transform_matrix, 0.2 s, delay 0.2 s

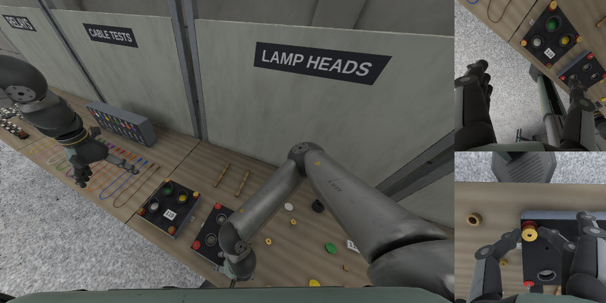R 202 -37 83, -1 0 -100, 37 93 0, 24, tips 0 -23 145, 23 79 145, 0 19 146, -23 79 145. L 425 381 390, -1 0 -100, 17 -98 0, 126, tips 0 76 145, 23 -74 147, 0 -74 147, -23 -74 147. Base. Camera 135 2 801, 69 -1 -73, -1 -100 0
right matrix: -0.930 0.367 -0.005 0.202 0.367 0.930 0.004 -0.037 0.007 0.002 -1.000 0.083; gripper: 0.024; thumb: 0.000 -0.023 0.145; index: 0.023 0.079 0.145; middle: 0.000 0.019 0.146; ring: -0.023 0.079 0.145
left matrix: 0.985 0.174 -0.006 0.425 0.174 -0.985 -0.004 0.381 -0.006 0.003 -1.000 0.390; gripper: 0.126; thumb: 0.000 0.076 0.145; index: 0.023 -0.074 0.147; middle: 0.000 -0.074 0.147; ring: -0.023 -0.074 0.147
base: 0.000 0.000 0.000

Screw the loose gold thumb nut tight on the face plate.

right matrix: -0.874 -0.485 -0.002 0.203 -0.485 0.874 0.000 -0.037 0.002 0.001 -1.000 0.083; gripper: 0.034; thumb: 0.000 -0.028 0.145; index: 0.023 0.094 0.137; middle: 0.000 0.024 0.146; ring: -0.023 0.095 0.135
left matrix: 0.985 0.174 -0.006 0.425 0.174 -0.985 -0.004 0.381 -0.007 0.003 -1.000 0.390
